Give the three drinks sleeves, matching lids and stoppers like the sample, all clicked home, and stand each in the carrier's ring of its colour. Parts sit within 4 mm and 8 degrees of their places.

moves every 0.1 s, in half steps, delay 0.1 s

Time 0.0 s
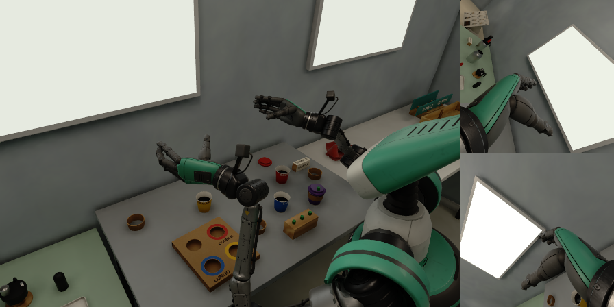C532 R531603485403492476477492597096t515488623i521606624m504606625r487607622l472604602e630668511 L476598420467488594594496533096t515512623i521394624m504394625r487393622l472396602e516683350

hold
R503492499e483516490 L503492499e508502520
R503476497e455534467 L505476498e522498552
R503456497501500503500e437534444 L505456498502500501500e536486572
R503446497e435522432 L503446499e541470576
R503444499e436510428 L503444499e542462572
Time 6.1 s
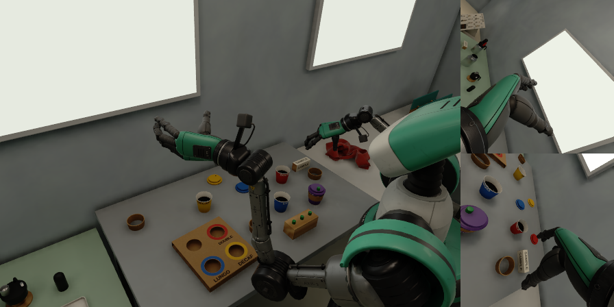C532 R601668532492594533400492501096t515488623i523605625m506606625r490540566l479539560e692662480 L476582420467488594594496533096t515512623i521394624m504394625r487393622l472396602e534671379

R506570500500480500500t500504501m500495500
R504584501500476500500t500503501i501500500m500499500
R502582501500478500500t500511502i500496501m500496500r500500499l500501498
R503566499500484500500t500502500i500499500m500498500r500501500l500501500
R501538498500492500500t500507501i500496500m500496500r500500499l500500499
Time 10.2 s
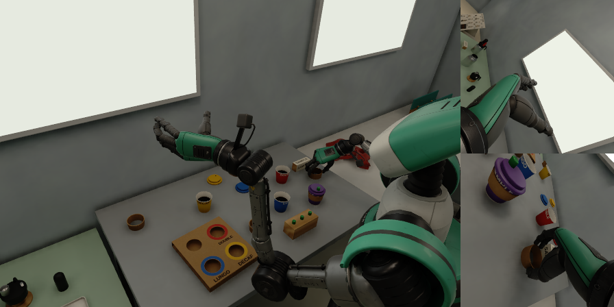C532 R603700537485594530403491479054t515513624i524583625m507581625r490541558l478541552e683680468 L476582420467488594594496533096t515512623i521394624m504394625r487393622l472396602e534671379

R471404485501488498500
R450408474500486500500
R430428464500484500500
R414454456500484500500
R407476452500484500500
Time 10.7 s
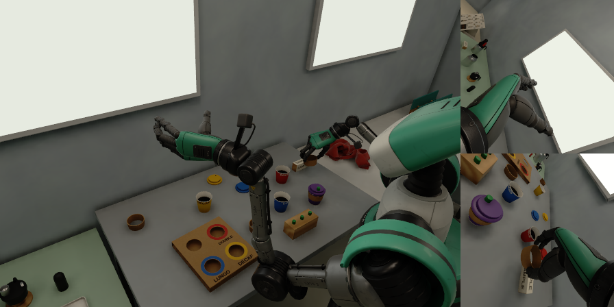C532 R591679531483594529406492468052t516513624i523582625m506579625r490542558l478541552e680673481 L476582420467488594594496533096t515512623i521394624m504394625r487393622l472396602e534671379

R404494447499484502500
R404504442499482502500
R405508439499482502500t500507500i500496500m500496500
R406508437499482502500
R410510432499482504500
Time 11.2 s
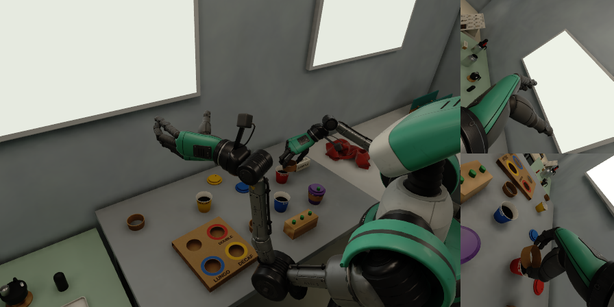C532 R566679517479594526411493454051t516514624i524581626m506579625r490542558l478541552e670666494 L476582420467488594594496533096t515512623i521394624m504394625r487393622l472396602e534671379

R413510429499482504500
R418510422499482502500e420526503
R421508417499482502500
R425508412499482502500
R433510408499482502500
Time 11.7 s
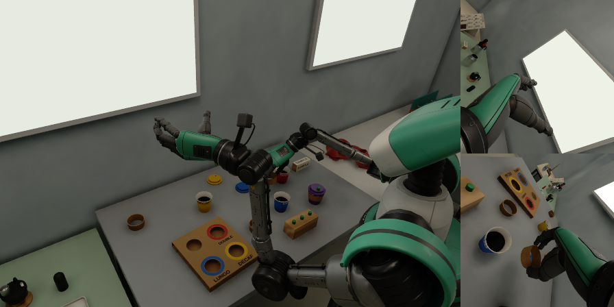C532 R544681498475595521420493441051t515514625i524581626m506579626r490542558l478541552e652669498 L476582420467488594594496533096t515512623i521394624m504394625r487393622l472396602e534671379

R439508404499482502500
R446508402499482502500
R451508400499482502500
R456508397499482502500
R463508395499482502500m499496498
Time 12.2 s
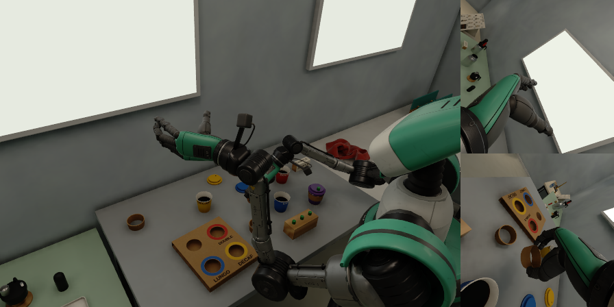C532 R528684472472594517430492429051t515514625i524581626m506579626r490542558l478541552e633674494 L476582420467488594594496533096t515512623i521394624m504394625r487393622l472396602e534671379

R468508393499484502500
R471508392499484502500
R473508393500484500500
R475510391500484500500
R478512395499486502500
